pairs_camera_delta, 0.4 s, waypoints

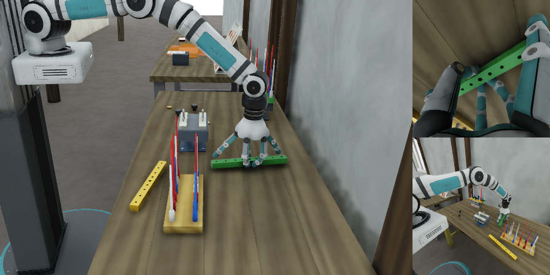R 140 73 1132, -2 91 42, 15 42 -90, 22, tips 0 -19 146, 106 -34 135, 10 16 147, -10 16 147, -106 -34 136. Base. Camera 561, 2 -91 -42

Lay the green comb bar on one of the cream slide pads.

position x=-16 y=-46 z=-3 rotation rx=+0.2 ry=-10.1 rz=-4.6 grip=-15 thumb thumb_x=+0 thumb_y=+15 thumb_z=-8 index index_x=-11 index_y=+3 index_z=+7 middle middle_x=-6 middle_y=-11 middle_z=-7 ring ring_x=+5 ring_y=-11 ring_z=-7 little little_x=+6 little_y=+2 little_z=+5
